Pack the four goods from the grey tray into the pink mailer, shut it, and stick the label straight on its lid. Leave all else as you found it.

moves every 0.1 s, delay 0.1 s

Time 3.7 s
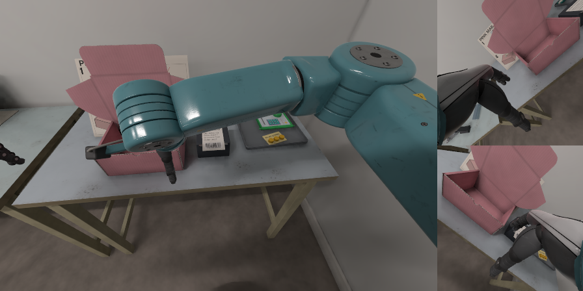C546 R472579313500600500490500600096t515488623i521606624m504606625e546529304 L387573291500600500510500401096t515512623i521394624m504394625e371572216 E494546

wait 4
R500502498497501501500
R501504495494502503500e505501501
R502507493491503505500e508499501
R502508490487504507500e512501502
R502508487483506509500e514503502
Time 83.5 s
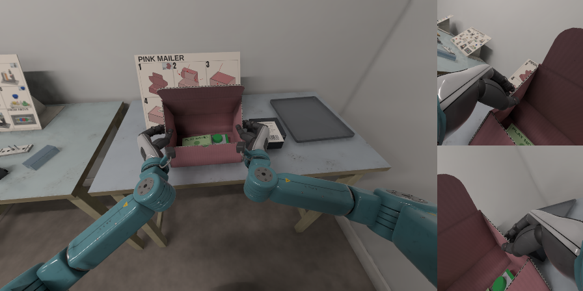C546 R518588354448519583582485555003t515536624i521554627m504552626e590587280 L458589348535520592591515462007t516464624i522441627m504444625e413604249 E494546

Lt500506500i499494499m500494500
Lt500510500i499488498m500489500
Lt500515500i499483498m500485501
Lt499517500i500485499m500483501
Lt500512500i500491500m500488500
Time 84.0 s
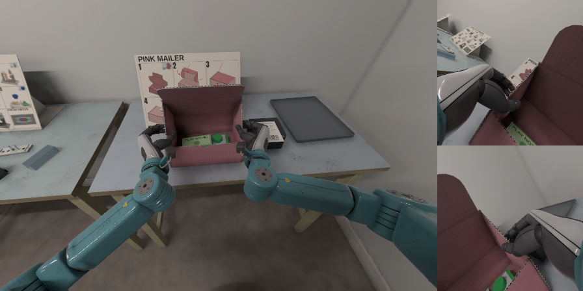C546 R518588354448519583582485555003t515536624i521554627m504552626e590587280 L458589348536521591591515461039t515479625i521424625m504427626e412604249 E494546

Lt500506500
hold
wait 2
L500500500
L499500498
L499500492
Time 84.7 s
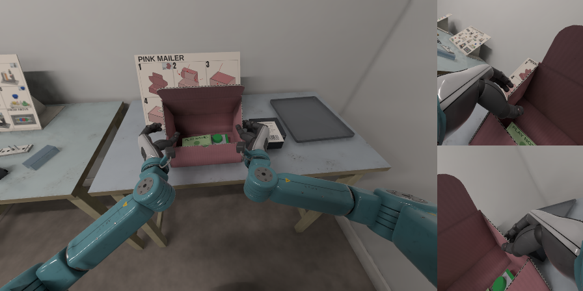C546 R518588354448519583582485555003t515536624i521554627m504552626e590587280 L458589348536520591591515461050t515486625i521420625m504421625e412604249 E494546

L497499486
L491496481499501502500
Ri499487495m500499499 L484490480498502504500e476493488
L478482484496504507500e466484493
L476474491495506511500e462476500
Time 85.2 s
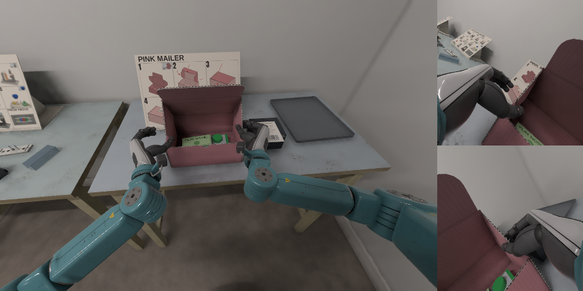C546 R518588355448519583582485555003t515536624i521554627m504552625e590587280 L452585339537525589589519458050t515486625i521420625m504421625e403601243 E494546

L481467498493508514500e465471510
L488463503492509515500e472469518
L494461507492509515500e479467524
L497461509493509515500i500501500e484466526
L499461510493509515500e488464527
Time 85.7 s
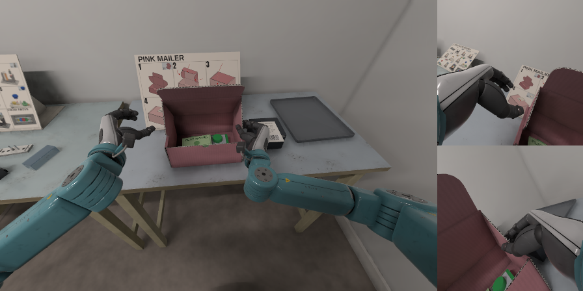C546 R518588354448519583582485555003t515536624i521554627m504552625e590587280 L446568340540545580576533443050t515486625i521420625m504421625e389585253 E494546

L499461510492509515500
L501461511492509515500
L505463513492509515500
L514468515492509515500
L522475516493509515500
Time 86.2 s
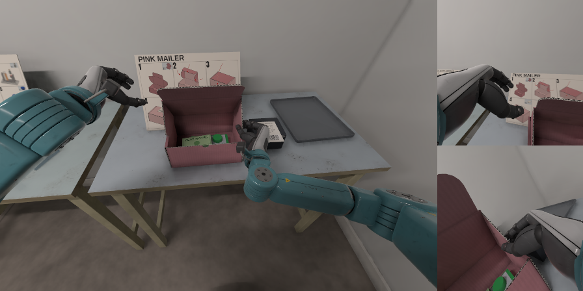C546 R518588355448519583582485555003t515536624i521554627m504552625e590587280 L448548346536568564552542426050t515486625i521421625m504421625e389566268 E494546

L529484517493509515500
L533491517492509515500e525474529
L536496517492509515500e528475527
L536498516493509515500e530477524
L537500516493509515500e533478522
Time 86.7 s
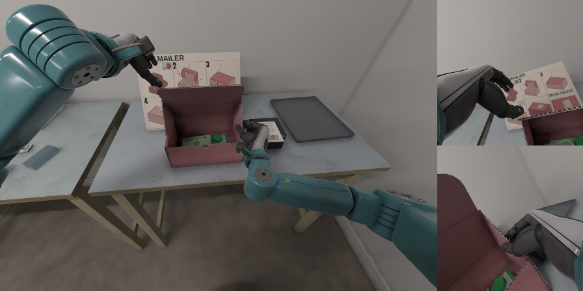C546 R518588355448519583582485555003t515536624i521554627m504552625e590587280 L463543353526583550530542414050t515486625i521421625m504421625e403553283 E494546

L538500515493509515500
L539501513493509515500
L539502511493509514500
L541504509494508513500
L542506507495507511500
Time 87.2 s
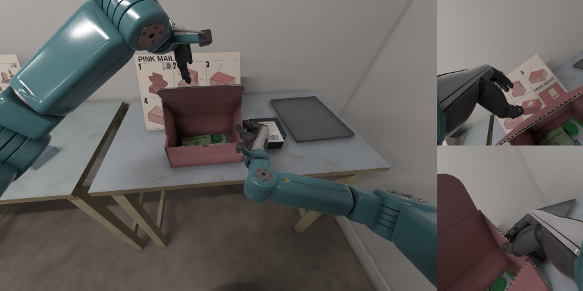C546 R518588354448519583582485555003t515536624i521554627m504552625e590587280 L485545360507594534502534406050t515486625i521421625m504421625e424542292 E494546

Rt499510497m500500501 L537506505497504507500
L527505503499502503500
L515503501
hold
L500500501
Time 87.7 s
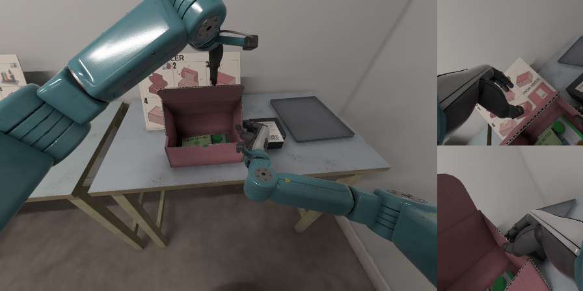C546 R518588354448519583582485555003t514536624i521554627m504552626e590587280 L497547361501595531496531405050t515486625i521421625m504421625e435539294 E494546

hold
L500500500
L500501497499499500500
L500503493498499500500e498497500
L501506488
L501508485
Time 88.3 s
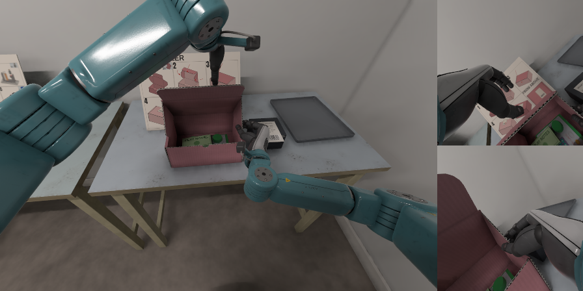C546 R518588354448519583582485555003t514535624i521554627m504552626e590587280 L497548359501596529497529404050t515486625i521421625m504421625e434539293 E494546

L501512485501499500500
L501515486502499500500
L501518488502500500500t500502500
R499501501499499499500t501510497m500496497 L501520490503500500500
L501522493504500500500t499506500
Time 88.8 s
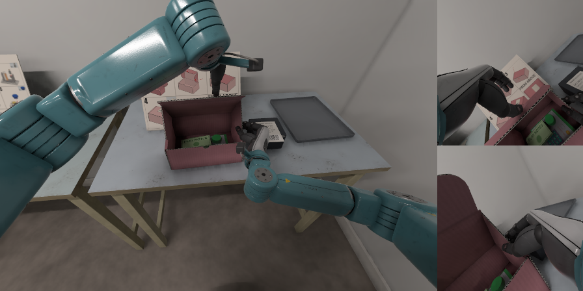C546 R518589354448520583582485555002t512535624i521553626m504552626e590587280 L497554352502595533498533406045t516481624i521421625m504421625e431545293 E494546

L501523495505500500500t499508500
R500498500t503511497m501499500 L500525498507500500500t499509500
L499525502508500500500t500509501
L498524506507500500500t500508501
L498523509505500501500
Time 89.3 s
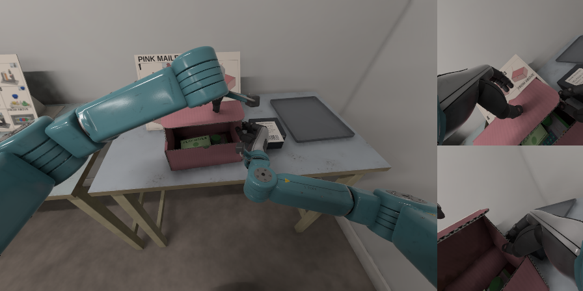C546 R518589355448521583582485556002t513535624i520552626m505550625e590587280 L498563351502590543498543410048t515484624i521421625m504421625e427554291 E494546

L498521512499500501500t500507501e498506499
L498518515494500500500e502500500
L499512514492500500500t500501500
L499509511492500500500t500498500
Rt503512497m499500500 L499506507t500497500
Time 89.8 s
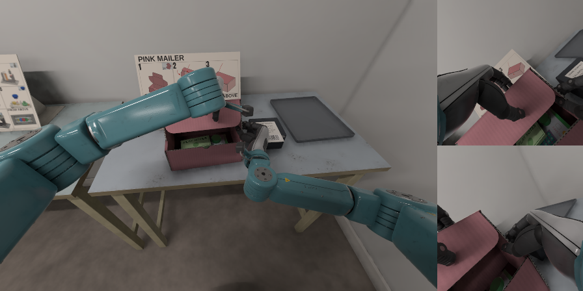C546 R518589355448520583582485556001t514535624i520552626m505550625e590587280 L497572357502593536498536407056t515492625i521421625m504421625e429554292 E494546

Lt500495500
Lt500494500
Lt500493500
Lt501493500
Lt501493500
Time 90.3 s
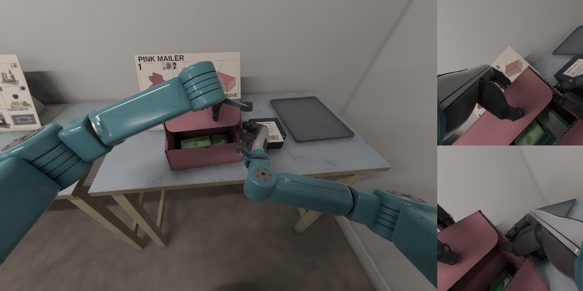C546 R518589355448520583582485556001t515536624i521553626m504550625e590587280 L497573357502594534498535406054t515490625i521421625m504421625e429554292 E494546

Lt501493499
Rt501508498i500491497 Lt501495499i500498500m500498500
Rt500503499i500497499 Lt501495500
Rt500499500i499500500m500501500e501505496 L499501501501499500500
Rt500498500i499501500 L499501500501498500500
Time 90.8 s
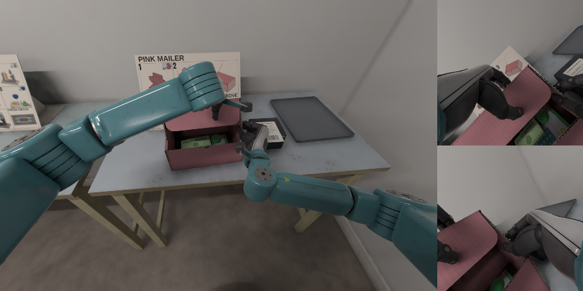C546 R518589355447520583582485556003t515535625i521554627m504551625e590587280 L497573357502594535498535406053t515487624i521419625m504419625e429554292 E494546

R501501497t500498500i500501500m500502500e501507493 L499502500501498500500t501496500
R503501492t499498500i500502499m500503500e503510488 L499502500502498500500
R507501487t500495500i500508500m500508500e506511484 L499503499502497500500
R514500484500500499500t500490500i500513499m500514500e514505484 L499504499502497501500t500498500
R521499483501500497500t500489500i500512499m500514500 L499505498503498501500t500499500
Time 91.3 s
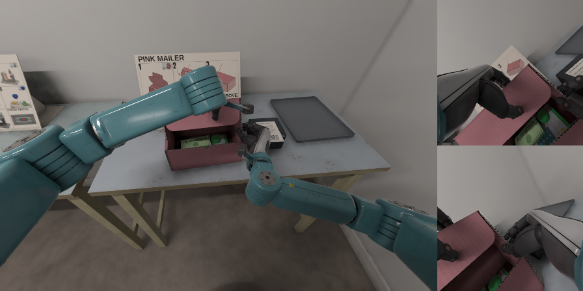C546 R521589350447521582581484556018t515528625i520562626m504560625e593591274 L496573356500593537502537407051t516485624i521419625m504419625e429555291 E494546

R522500487502500492500t500492499 L500509496507498500500t499500500
R519501492503500486500t500498500i501503500 L500514493511499500500
R516502495503499483500t500502500 L501518491514499501500t500501500
R514503496503499482500 L501520490516499501500
R512504497503499481500e513489499 L501522489515500501500t500501500
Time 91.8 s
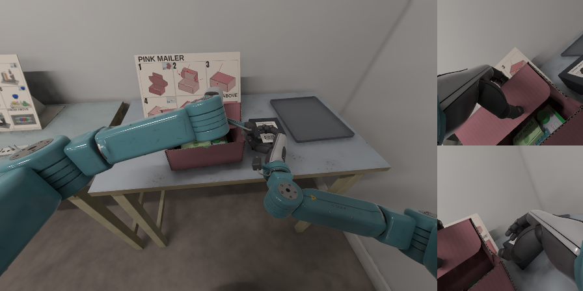C546 R530589345452528583575466556032t515523624i521569625m504569625e603587269 L497578353499585552504552415053t515486624i521418625m504419625e427563289 E494546

R511505497504500481500e511490499 L501522489513500501500i500502500
R511505497504500481500e510491497 L502519489
R510506497503499482500e510492496 L502515488500500500500
R510506497503499482500e510492496 L502512486495500500500i500503500
R510507497504500481500e509493496 L502510485492500500500i500502500m500501500
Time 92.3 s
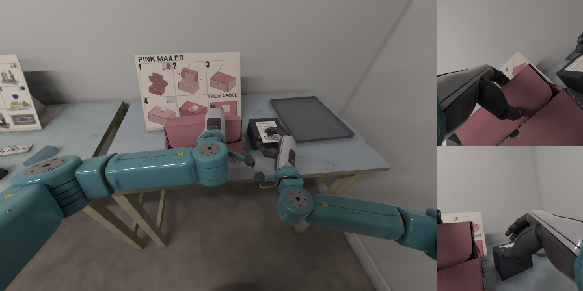C546 R537593343463539585556437553030t515524624i521569625m504569625e609582268 L498587346498579562503562421056t515488624i521417625m504417625e427569286 E494546

R510507497504500481500e508493496 L503512486492500500500t500495500i500504500m500502500
R510508497503499481500e509493496 L503515489494500500500t499500500i500503500
R510508497503499482500e509493496 L502518492t500501500
R510507497504499482500 L501518494498500500500i500503500m500503500
R510507497504500481500 L501517496
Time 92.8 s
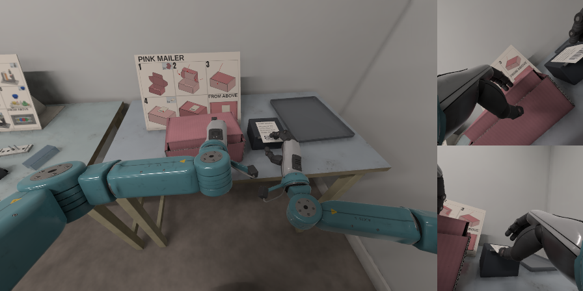C546 R542596341475543587533420549030t515524624i521569625m504569625e613579265 L499594341498584555503555417054t515487624i521418625m504417625e427573285 E494546

R510508498503500481500 L500515498e499504498
R508510500503499482500 L500511499
R508510503503499482500 L500505500
R506511508503500485500 L500498500i500499500m499503499
R503510512502500489500 L500489500
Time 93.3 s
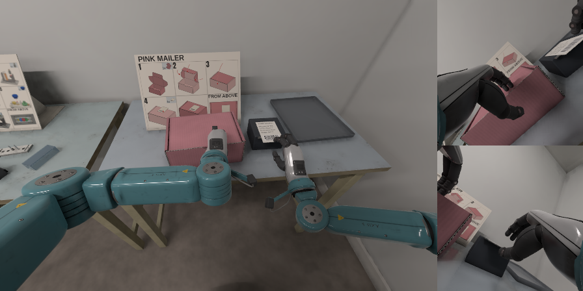C546 R547601342490544589503410544030t515524624i521569625m504569625e615577264 L499599340498584554503554416053t515487624i521420625m504418626e427574284 E494546

R500507510501500494500 L500477501m500501500
R500503505 L500471500m500499500
L500473500e500486506
L500480500m500499500e500488505
L500489500
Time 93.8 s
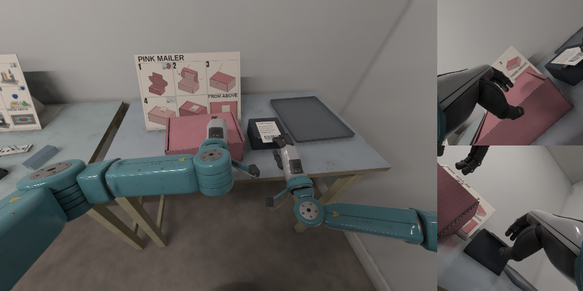C546 R548604345493543590497410543030t515524624i521569625m504569625e614577265 L499587340498584554503554416053t515487624i521419625m504420625e428568287 E494546

L500497500
hold
hold
hold
R499500505t500503500i500497500m501498500 L500493500t500497500i500503500m500502500
R499500510t500505500i500495500m501495500 L499486500500501500500t500495500i500505500m500505500
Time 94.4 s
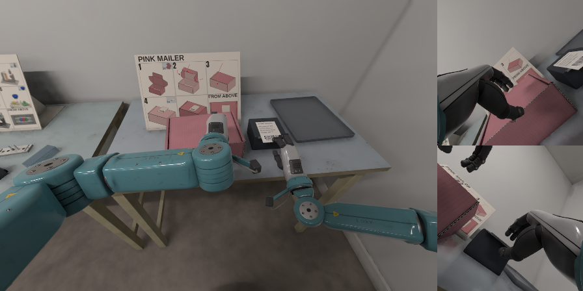C546 R548604346493543590497410543029t515525624i521569626m504569625e614577265 L499585340498584554503554416052t515487624i521420625m504420625e428568287 E494546

R499500515t500505500i500494500 L494482502499503500500t500495500i500505500
R498501516t500505500i500494500m500495500e495498509 L486484505498506501500t500496500i500505500m500505500
R499500514t500504500i500494500m500495500 L477490509497510501500t500496500i500505500m500505500
R499500510t500504500i500494500m500495500 L471497511497514501500t500496500i500505500
R499500505t500504500i500494500m500495500 L468501511496516501500t500496500i500505500m500504500e450489485
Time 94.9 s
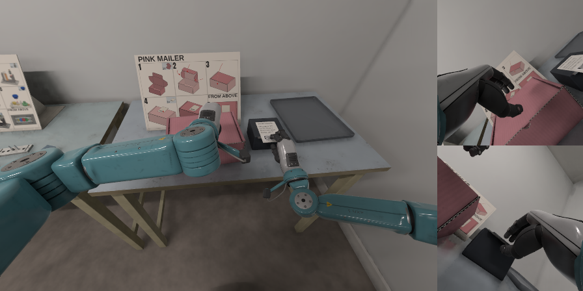C546 R547604353493543590497410543015t515531624i521560626m504561625e612577269 L492579343503586551493551415039t515481624i521427625m504427625e414563285 E494546

Rt500505500i500494500m500495500 L467501511496516501500t500496500i500505500m500504500e453486482
Rt500505500i500494500m500495500 L467501511496516502500t500496500i500505500m500504500
Rt500505500i500494499m500495500 L468500512496515502500t500496500i500505500m500504500
Rt500505500i500498499m500495500 L469501514496515501500t500496500i500506500m500504500
Rt499505500m500496500 L470502516496516501500t500496500i500506500m500504500
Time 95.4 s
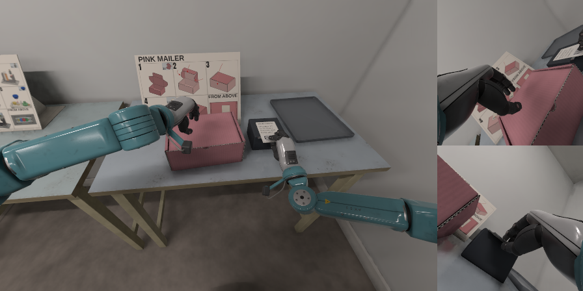C546 R547604354493543590497410543002t516538625i522554626m504554626e612577269 L476580349513589543467545417026t516475624i521435626m504433625e393556276 E494546

Rt500503499i499495499m500499499 L474504520496516501500t499496500i500506500m500505500
R500500500t501509496i499491497m500497497 L480505525495515501500t499495500i500506500m500505500
R500497501t502514494i498488496m500495497 L488507529495515501500t500495500i500506500m500505500
R500491501t502515494i499488495 L495507531496515502500t500495500i500506500m500505500
R500482501 L499506529497514502500t500495500i500506500m500505500
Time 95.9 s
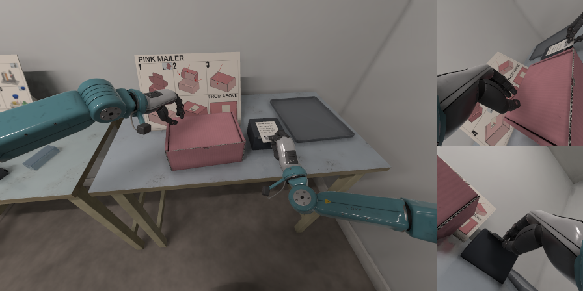C546 R547603354493543590497410543000t515540624i521552626m504553625e612577269 L465583361522593530444537426011t515468624i521444626m504441625e393548277 E494546

R499471502i499489495m500496498 L502505524498512501500t500495500m500505500
R495459504t501513495 L502503514499507500500t500495500i500503499m500505500
R489452508500499500500e502484511 L501502506500503500500t500495500m500505500
R478453510500498500500i499490496e495486518 Lt500495500
R469457511500498500500 Lt500497500i500501500m500501500
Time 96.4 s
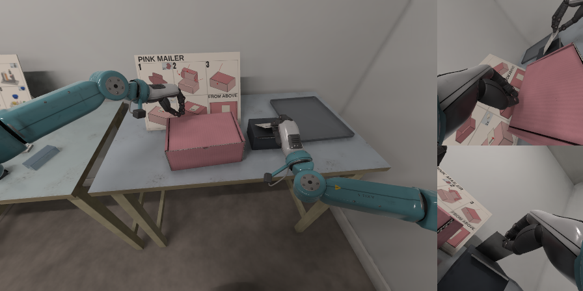C546 R542582357492543590496410543000t515541623i521551625m504553625e613570273 L466584369525594524433535434000t515461625i521449625m504449625e400549282 E494546

R460466509500497500500 Lt500495498i499504499m500502499
R454476506500497500500 Lt501489496i499508497m501504498
R448487503500497500500e463507527
R445495501501497500500e458509526 Lt501497499i500503499m500501500
R444499499501497500500e456510522
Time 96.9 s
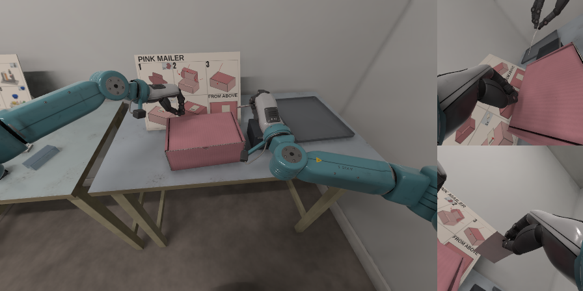C546 R520571360488543589494410543000t515541623i522551625m504553625e596573287 L466584369524594524433535434000t515458624i521450625m505451624e400549282 E494546

R445501498500497500500e454511519 Li500502499
R445504497e452510515 Le500496500
R447508496e452510510
R457509495e460508505
R470510495500499500500
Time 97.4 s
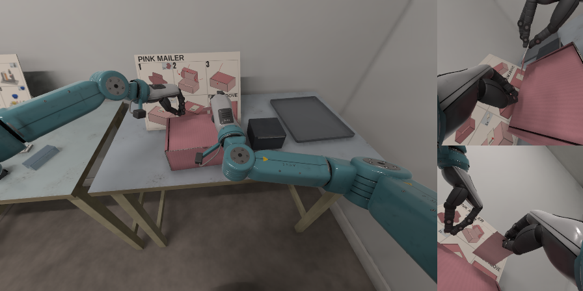C546 R492573358485543589493410542000t515541623i522551625m504553625e572578294 L466584369525594524433535434000t515459624i522449625m504451625e399548282 E494546

R485507498
hold
R500500500
Rm501495497
R500500500
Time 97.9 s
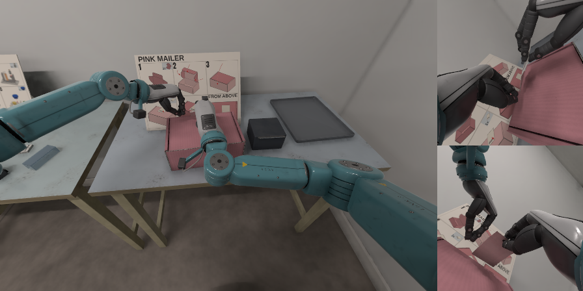C546 R486575357485543589493410542000t515541623i522551625m504553625e568579294 L466585369525594524433535434000t515459624i522449625m504451625e399548282 E494546

R500501499500501500500
R500503498500501501500
R501505496499502502500
R501506495499503503500
R500509496
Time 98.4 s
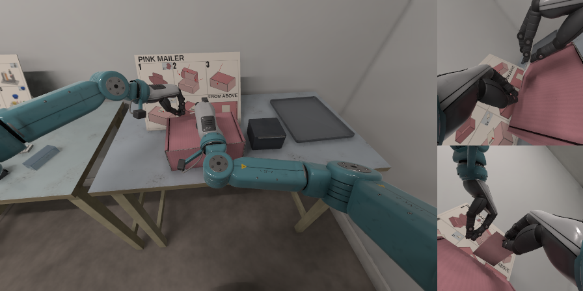C546 R486577356486543589496410543000t515541623i522551625m505553625e567581293 L466585369525594524433535434000t515459624i522449625m504451625e399548282 E494546

R500512497500501501500
R500514497
R501515495 Li499503499
R501515494e500505497
R501515494
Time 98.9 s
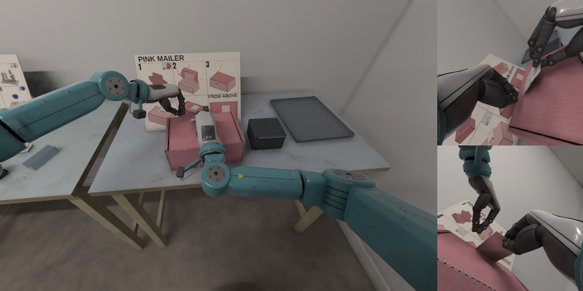C546 R486584354486543589497410543000t515541623i522551625m505553625e567584291 L466585369525594524433535434000t515459624i521449626m504451625e399548282 E494546

R501515493 Li500503499
R502514493
R501511494
R501508496
R500505498t502512496
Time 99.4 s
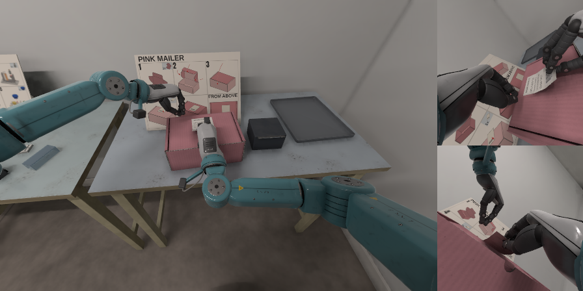C546 R487590351486543589497410543000t515541623i522551625m505553625e567587288 L466584369525594524433535434000t515459624i521449626m504451625e399548282 E494546

hold
hold
hold
L506501500
L514502499
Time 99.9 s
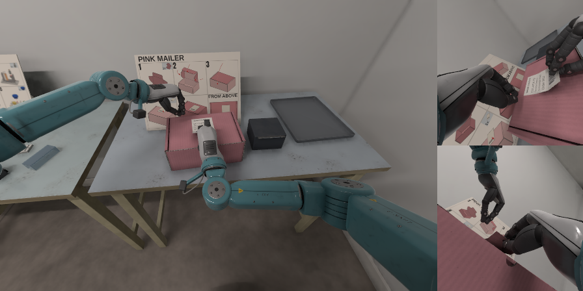C546 R487591351486543589497410543000t515541624i522551625m505553625e567588288 L466585369525594524433535434000t515459624i521449626m504451625e400548282 E494546

L524503499
L530504498
L531507499
L529510499
L520513499
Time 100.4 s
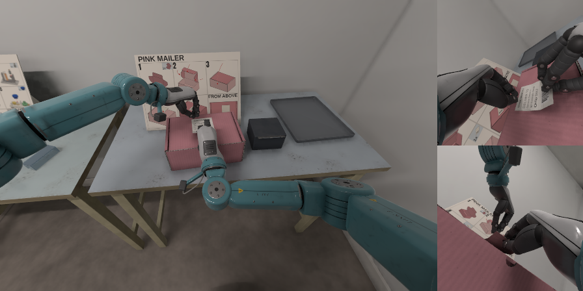C546 R487591351486543589497410543000t515541624i522551625m505553625e567587288 L482588368524594524433534434000t515459624i521449626m504451625e407549286 E494546

L511514499
L504514500
L501512500499500500500
L500509500e501501500
R500500500 L500509500t501495498i499504498
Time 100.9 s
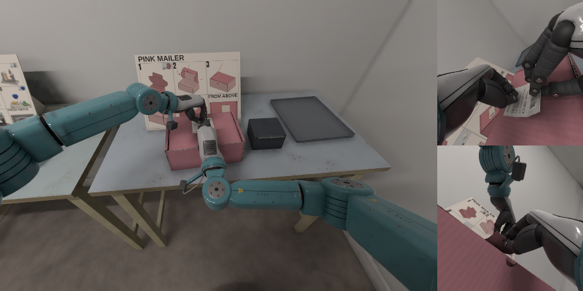C546 R487591351486543589497410543000t515541624i522551625m505553625e567588288 L484593368525594524434534434000t515458624i522449626m504451625e409551287 E494546

L500509500t501490496i499508496m500503498
Lt502487495i499511496m501504498
Lt502488495
Li499510496
Lt501490495m500504498
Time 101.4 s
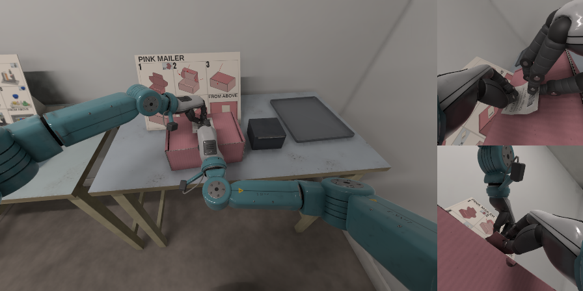C546 R487591351486543589497410543000t516541624i522551625m505552625e567588288 L484594368525594524434534434000t515455622i523449626m505451625e409551287 E494546

Li498509496
Rt502509497i499492497m500496499
R500499501497500500500t501503499i499497499m500499499 Lt501490496i498509496
R500498502493500499500t500499500i500501500m500501500
R500497503489500498500t500499500i500501500 Lt502489496i498510496
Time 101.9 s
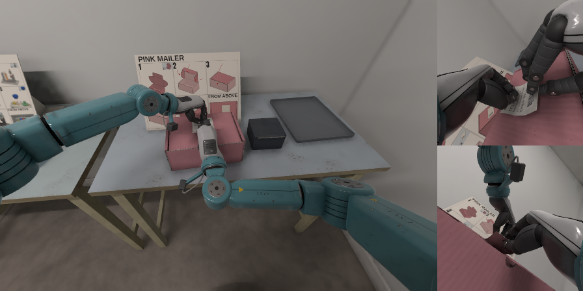C546 R487590351487549586497413549000t515540624i522552626m505553625e567587289 L484594368525594524434534434000t515455622i523450625m504451624e410551287 E494546

R500497504486501497500t500498500i500502500m500502500e499491507
R500497505485501497500t500497500i500503500m500503500e498489508
R499497505484500497500t500494500i500507500m500506500e497490508
R499498505484500498500t499490500i500510500m500508500e497491507 Lt502489496
R499497506484500498500t499489500
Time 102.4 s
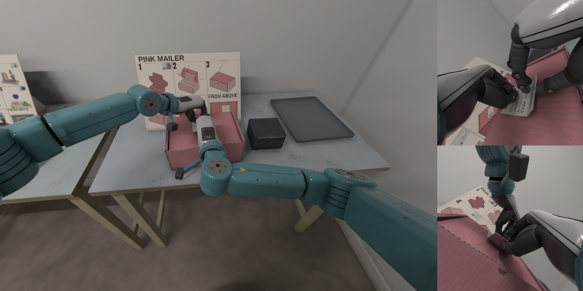C546 R487590352490569571493428569011t515534624i522559626m505559625e566582292 L484594368525594524434534434000t515455622i523449625m504451624e409551287 E494546

R499498506484500497500t500491500m499504501
R500499505484500497500t500494500
R500500505484500497500
R500500504484500497500t500499501
R500500503486500498500t500501501
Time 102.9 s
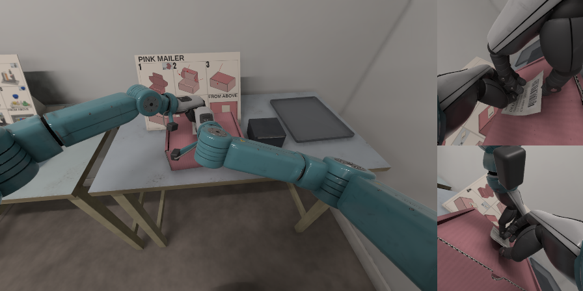C546 R487590354494589546490454588024t515524624i522564626m504563626e563577296 L484594368525594524434534434000t515455622i523449626m504451624e410551287 E494546

R500501501489500498500t500502501
R500500497493500499500t500503500e498494504
R501500494t500503500
R502501492499500500500
R502500491t500499500
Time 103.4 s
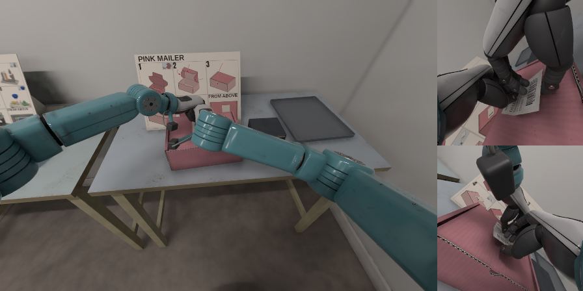C546 R487590351495592538489462592019t515529625i522564626m504563626e562575297 L484594368525594524434534434000t515455622i523449626m504451624e409551287 E494546

R501500494t500501500
R500501496
hold
R501501500
hold
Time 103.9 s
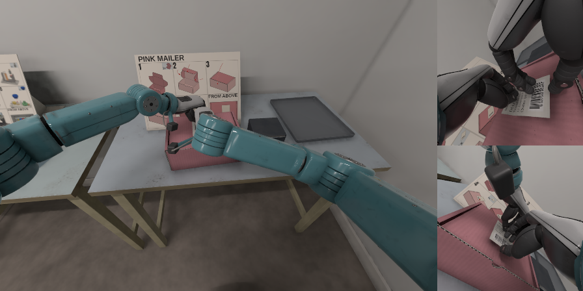C546 R487590349496592538490462592018t515530625i522564626m504563626e562576297 L484594368525594524434534434000t515455622i523449626m504451624e409551287 E494546

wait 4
R500501502
hold
hold
hold
R507496498501499500500 L500506502
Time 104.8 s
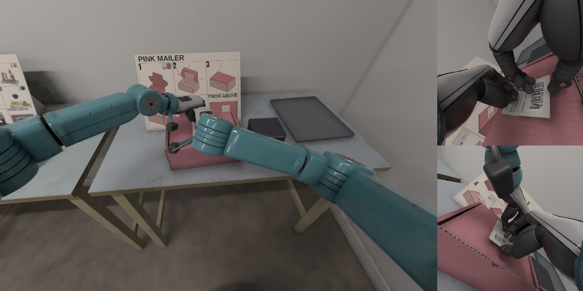C546 R487590349495592538490462592018t515530625i522564626m504563626e562576296 L484594368525594524434534434000t515455622i523449626m504451624e409551287 E494546

R515492494503498500500 L500506504
R526488492505498501500 L500506505
R534486492506497501500 L499506505
R539486493506496501500e546496491 L500506500
R541489495507496501500e549494487 L501507494
